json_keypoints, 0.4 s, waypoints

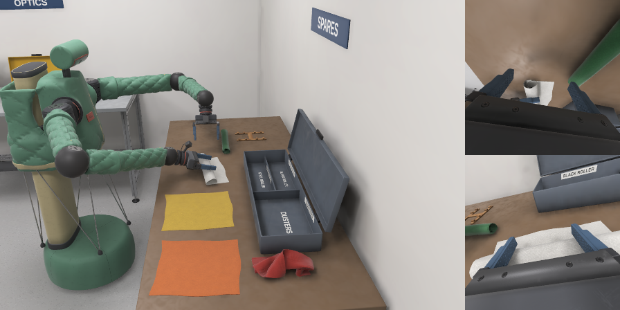R 790 -331 840, 94 19 -28, 19 -98 0, 110. L 764 -99 875, 0 -42 -91, 100 3 -1, 110. Base. Camera 848 -2092 1686, 2 91 -42, 100 -3 -2
{"right": {"points": [677.0, -353.0, 873.5, 777.5, -267.0, 839.9, 802.7, -394.5, 839.9]}, "left": {"points": [763.8, -47.9, 983.6, 828.9, -96.7, 874.1, 699.2, -100.4, 875.5]}, "base": [0.0, 0.0, 0.000]}

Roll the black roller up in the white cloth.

{"right": {"points": [705.9, -346.6, 870.5, 805.4, -261.5, 831.9, 829.7, -389.2, 831.6]}, "left": {"points": [763.9, -48.0, 983.6, 828.9, -96.8, 874.1, 699.2, -100.4, 875.5]}}
